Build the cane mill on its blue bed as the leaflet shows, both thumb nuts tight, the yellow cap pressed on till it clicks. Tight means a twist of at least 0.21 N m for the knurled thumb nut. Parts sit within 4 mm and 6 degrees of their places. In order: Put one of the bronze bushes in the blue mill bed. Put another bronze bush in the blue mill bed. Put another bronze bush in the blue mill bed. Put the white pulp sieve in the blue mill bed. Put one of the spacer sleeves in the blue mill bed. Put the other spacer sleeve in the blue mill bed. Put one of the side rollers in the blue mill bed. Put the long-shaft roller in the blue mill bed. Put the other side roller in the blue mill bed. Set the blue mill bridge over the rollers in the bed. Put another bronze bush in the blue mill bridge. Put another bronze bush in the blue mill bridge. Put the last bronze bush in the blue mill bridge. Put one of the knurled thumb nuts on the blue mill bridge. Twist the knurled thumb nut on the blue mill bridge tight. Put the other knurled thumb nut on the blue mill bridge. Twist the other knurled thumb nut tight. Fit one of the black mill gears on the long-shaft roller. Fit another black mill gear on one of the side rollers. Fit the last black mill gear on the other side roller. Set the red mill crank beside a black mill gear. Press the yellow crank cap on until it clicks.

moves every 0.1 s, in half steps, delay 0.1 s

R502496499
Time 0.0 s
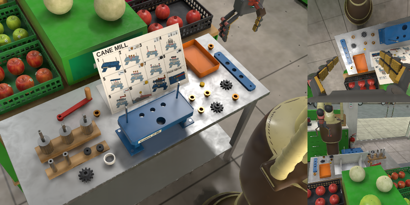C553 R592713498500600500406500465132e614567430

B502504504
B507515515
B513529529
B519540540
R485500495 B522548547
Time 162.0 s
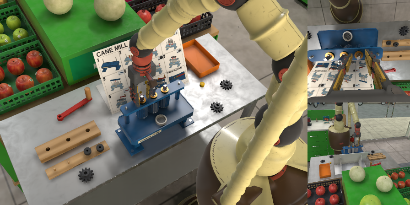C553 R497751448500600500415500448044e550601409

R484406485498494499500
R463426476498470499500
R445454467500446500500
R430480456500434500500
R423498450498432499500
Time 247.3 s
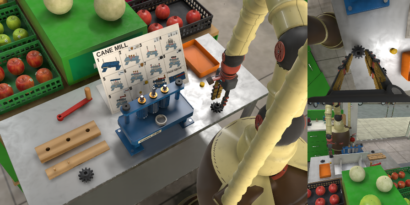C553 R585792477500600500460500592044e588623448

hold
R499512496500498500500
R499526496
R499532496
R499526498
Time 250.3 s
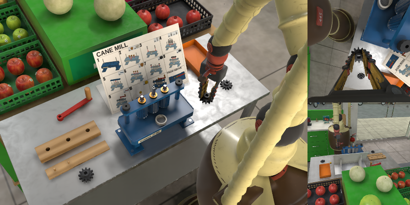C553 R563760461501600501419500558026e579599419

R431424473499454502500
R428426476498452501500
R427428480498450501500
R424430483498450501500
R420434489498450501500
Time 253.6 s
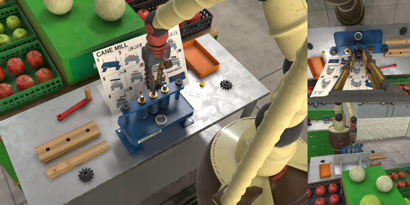C553 R509735455500600500414500449026e564592405

R502506501
R502506499
R502506499
R502506499
R504506499500498500500
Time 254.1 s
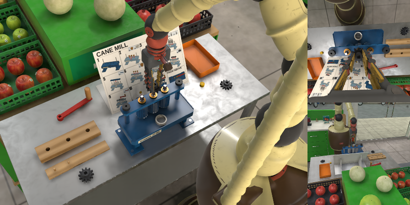C553 R509738455500600500414500449026e562593406

R504506499
R504504499
R503506497
R503506497
R504506499
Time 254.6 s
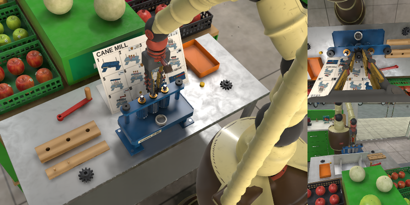C553 R509740455500600500415500448026e561594407

R504504499
R502506499
R502506499
R502506499
R502506499
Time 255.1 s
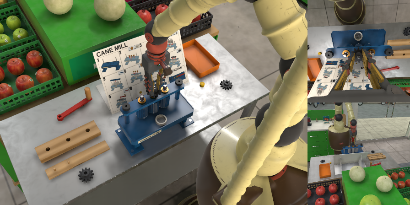C553 R509744455500600500415500448026e560595408

R504506499
R504506499
R504506499
R502506499
R502506499
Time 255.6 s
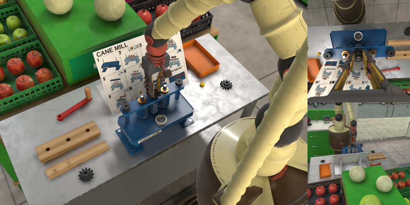C553 R509746455500600500415500448026e558596409

R502504499500500500513
R504500499
hold
hold
hold
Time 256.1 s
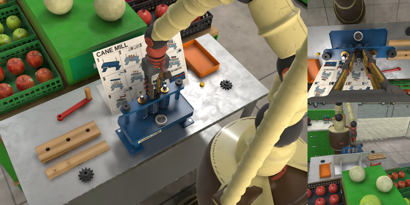C553 R509748455500600500415500448031e558597410

hold
hold
hold
R501464496
R495432490
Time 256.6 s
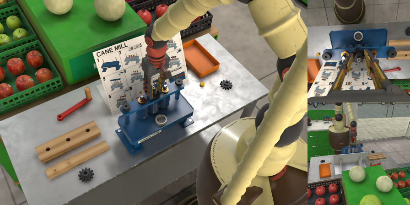C553 R509748455500600500415500448039e558597410

R474422474500502500500
R454436453500504500503
R433464436
R423490429498504499500
R422510425498506499500
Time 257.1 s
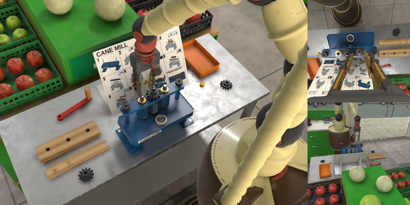C553 R497733443500600501414501450042e561591401

R424522425
R428532426499504502500
R431540429498506501500
R435550432498506501500
R437560437
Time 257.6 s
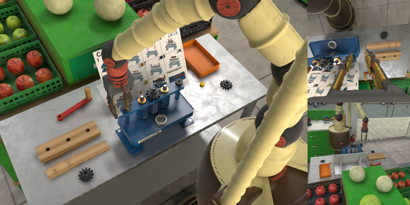C553 R477741424501600501411501454042e546597397

R441568440499504504500
R442570441499504504500
R444572442499504502500
R446572444499504502500
R446574444499504504500
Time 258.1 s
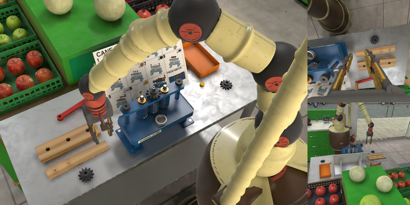C553 R461758410501600501410502457042e527610393

R446576444499504504500
R448576445
R451576448499502502500
R460568459
R474560474499502504500
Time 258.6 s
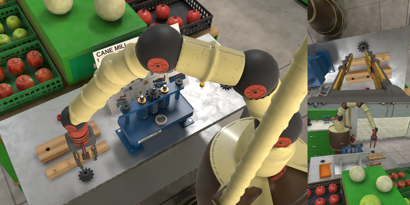C553 R445781394502600500408502460042e510628386

R488550486499502504500
R500540494
R502524499
R502508501
hold
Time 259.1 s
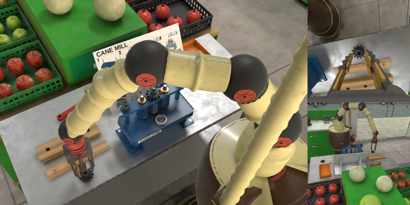C553 R442792391501600500408501461042e504638385

hold
hold
R502512499
R504526499
R504532499
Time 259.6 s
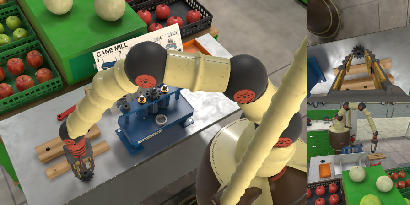C553 R442795391500600500408500461042e503639385

R500524500
R502514499
hold
hold
R504498499500502500460
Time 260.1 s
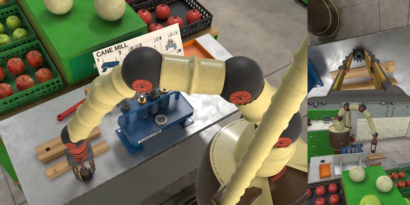C553 R442799391500600500408500461042e501643385

R502498499500502500460
R502498499500500500460
hold
R504498501500500500462
R504498501
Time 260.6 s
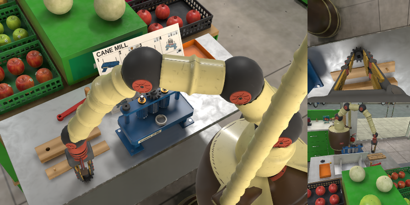C553 R442799391500600500408500462031e501643385

hold
hold
hold
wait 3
R506474502
R507448504
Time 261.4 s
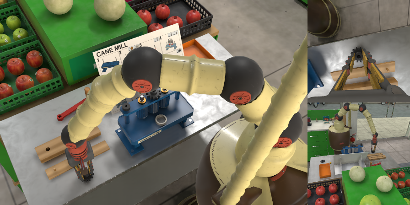C553 R442799391500600500408500462026e501643385

R510426509
R520422516500498500500
R531418530500496500500
R540416541501496498500
R546414547501496498500
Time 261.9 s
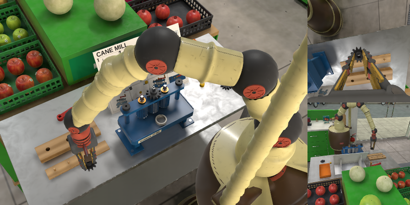C553 R447781396499600500408499460026e510629387

R548414548501496498500
R548414548501496498500
R548414548501496498500
R548414548501496498500
R548414548501496498500
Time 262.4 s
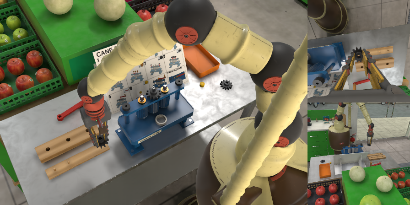C553 R459761408499600500410499457026e526612392

R550416550501494498500
R553420553
R558430557501496498500
R561438562500494500500
R566448566500492500500
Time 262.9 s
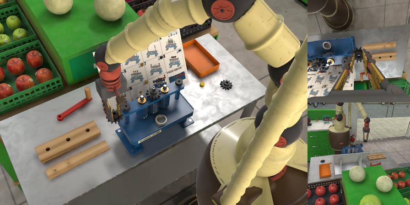C553 R473741422500600500412500453026e543598396

R571458571502494499500
R574470572502494499500
R571478571501492498500
R559496560501494498500
R544510547502496499500
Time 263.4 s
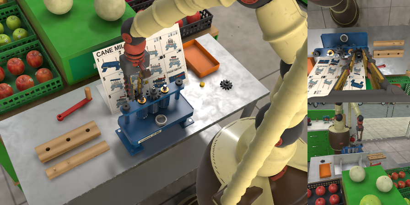C553 R492731443499600499415499447026e557592400

R529522528
R517526513
R509528505
R506524502
R504514501500500500500
